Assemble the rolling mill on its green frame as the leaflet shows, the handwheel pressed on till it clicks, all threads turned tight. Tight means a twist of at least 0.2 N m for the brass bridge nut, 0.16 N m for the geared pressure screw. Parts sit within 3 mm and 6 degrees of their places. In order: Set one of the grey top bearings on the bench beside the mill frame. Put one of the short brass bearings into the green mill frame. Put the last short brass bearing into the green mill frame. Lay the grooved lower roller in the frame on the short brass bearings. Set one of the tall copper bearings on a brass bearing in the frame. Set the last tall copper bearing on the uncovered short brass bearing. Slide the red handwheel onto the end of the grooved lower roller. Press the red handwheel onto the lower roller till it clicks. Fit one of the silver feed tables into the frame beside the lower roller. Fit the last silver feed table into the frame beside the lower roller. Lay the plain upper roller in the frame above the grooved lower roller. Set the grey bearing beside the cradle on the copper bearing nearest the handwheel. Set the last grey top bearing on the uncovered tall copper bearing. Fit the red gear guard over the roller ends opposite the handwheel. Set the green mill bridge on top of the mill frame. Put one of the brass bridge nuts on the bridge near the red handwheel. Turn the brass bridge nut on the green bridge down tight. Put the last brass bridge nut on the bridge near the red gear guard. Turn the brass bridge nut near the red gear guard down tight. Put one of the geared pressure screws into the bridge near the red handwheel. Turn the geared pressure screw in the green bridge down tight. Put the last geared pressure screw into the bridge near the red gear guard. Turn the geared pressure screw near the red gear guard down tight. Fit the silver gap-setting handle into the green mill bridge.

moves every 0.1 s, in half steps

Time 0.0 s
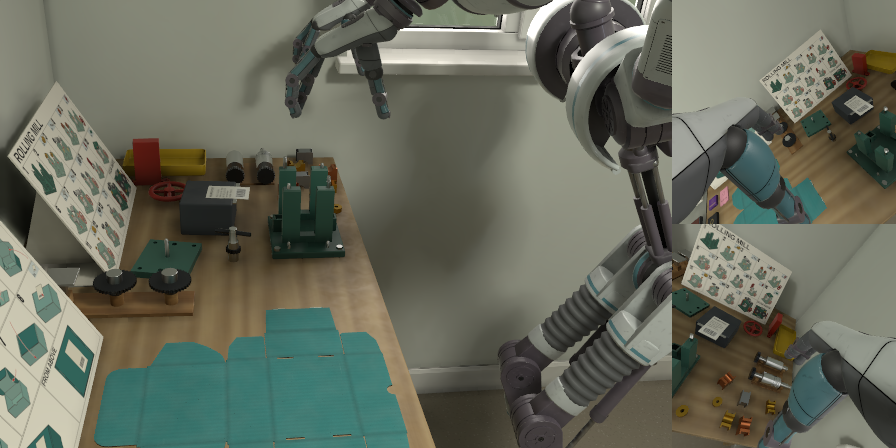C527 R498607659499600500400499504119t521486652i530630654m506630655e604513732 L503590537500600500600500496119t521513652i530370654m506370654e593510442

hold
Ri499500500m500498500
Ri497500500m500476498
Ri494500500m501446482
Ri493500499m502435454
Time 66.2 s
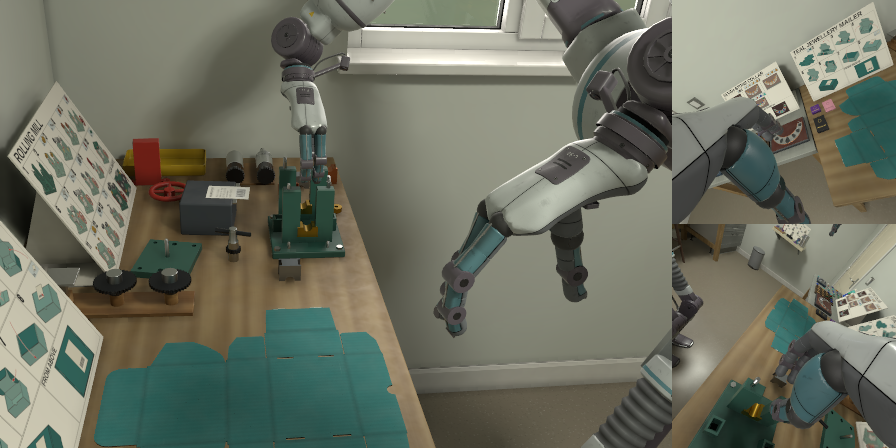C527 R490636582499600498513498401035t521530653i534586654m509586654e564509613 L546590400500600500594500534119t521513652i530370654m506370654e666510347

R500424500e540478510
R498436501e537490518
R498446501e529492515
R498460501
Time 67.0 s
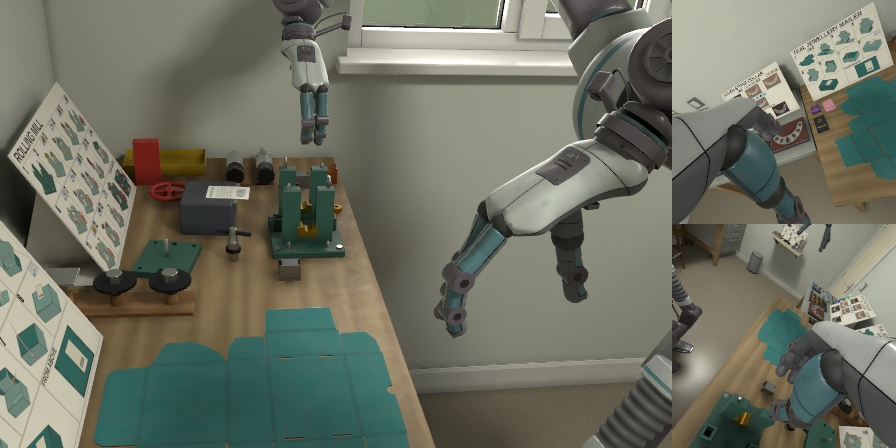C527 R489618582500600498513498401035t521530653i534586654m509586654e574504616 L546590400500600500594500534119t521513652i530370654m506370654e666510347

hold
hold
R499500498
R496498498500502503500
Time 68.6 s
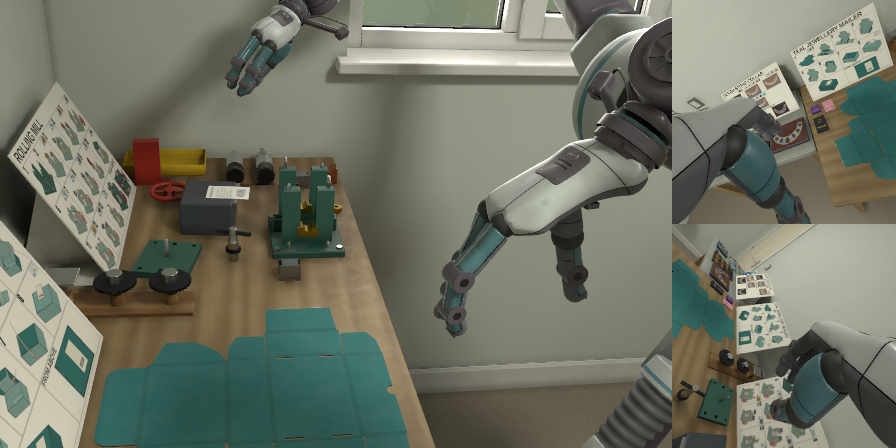C527 R454599595445582483473464411035t521530653i534586654m509586654e588514633 L546590400500600500594500534119t521513652i530370654m506370654e666510346

R439466591483550526500e538548546
R447474600483552520500e537554548
R456488605485552513500e534558548
R468504606485552508500e531562545
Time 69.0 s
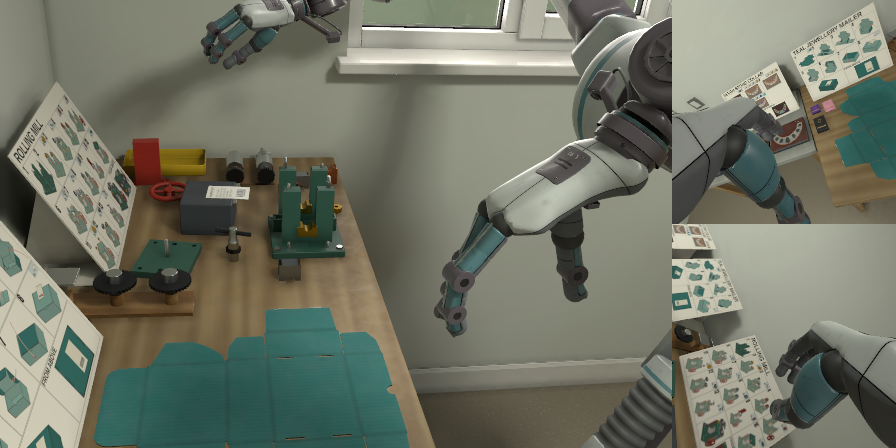C527 R442593616431572497449449431035t521530653i534586654m509586654e595524642 L546590400500600500594500534119t521513652i530370654m506370654e666510346

R478520602486550499500e527566543
R488536593485546492500e523570541
R496546581485542486500e520570538
R504560568484538479500e516572534
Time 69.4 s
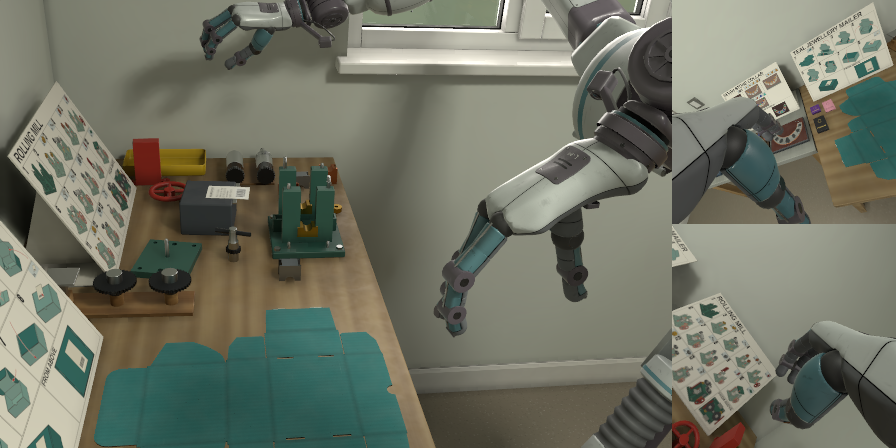C527 R439600637437577511427445459035t521530653i534586654m509586654e599536649 L546590400500600500594500534119t521513652i530370654m506370654e666510346

R512566553485532473500e511574530
R519568537485524471500e508572527
R524564524485518468500e506562522
R530556516485514465500e501544513
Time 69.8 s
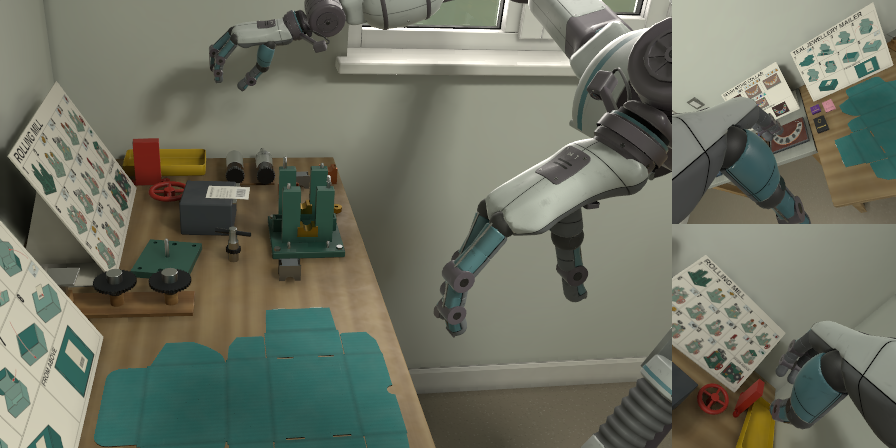C527 R444615646457589511411459480035t521530653i534586654m509586654e600550654 L546590400500600500594501534119t521513652i530370654m506370654e666510346

R533546511488508465500e498528507
R534530508492504470500e500522506
R536520508493502471500e501516504
R538514510495502473500e501516504
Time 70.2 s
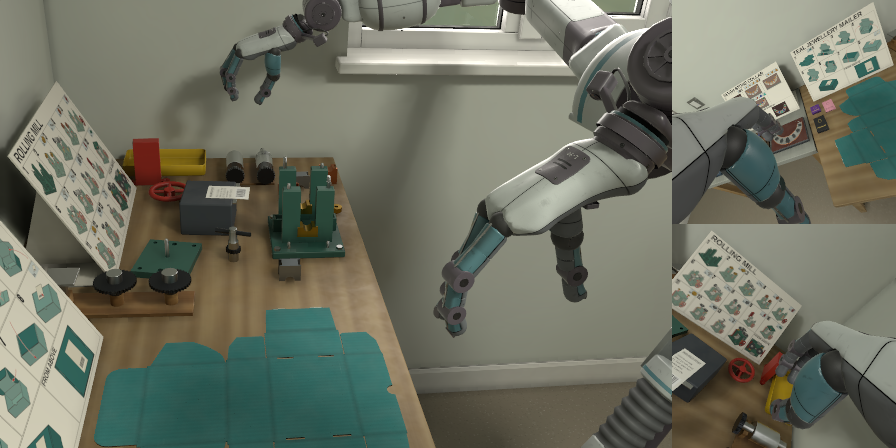C527 R452623648479598505403480487035t521530653i534586654m509586654e600555655 L546590400500600500594500534119t521513652i530370654m506370654e666510346

R534508508496500477500
R528506507496498480500
R525504504495498483500
R521502500497498487500e501508502
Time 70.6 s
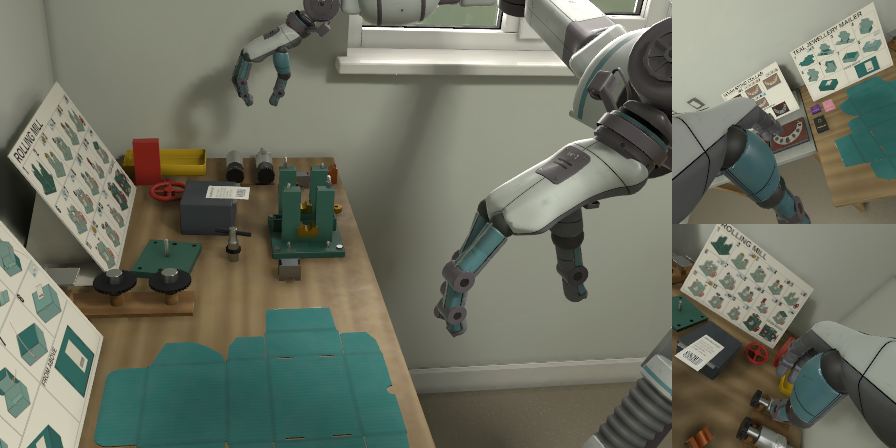C527 R460625649494600502401495486035t521530653i534586654m509586654e601556656 L546590400500600500594500534119t521513652i530370654m506370654e666510347

R516500500496498490500e501508502
R510500499496498493500e498508501
R507500502499500496500e498504501
hold
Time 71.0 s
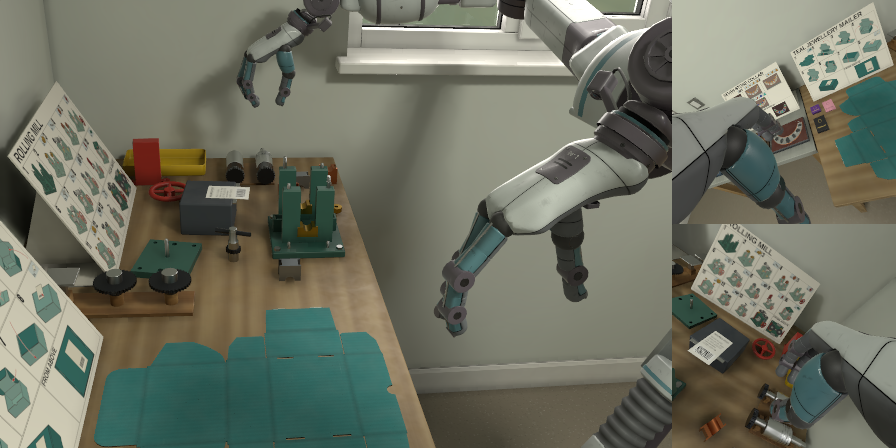C527 R463625649500600500401500485035t521530653i534586654m509586654e601558656 L546590400500600500594500534119t521513652i530370654m506370654e666510346

hold
R498502501m500501500
R498512513t500496500i500504500m500504500
R496526525t500494500i500505500m500506500
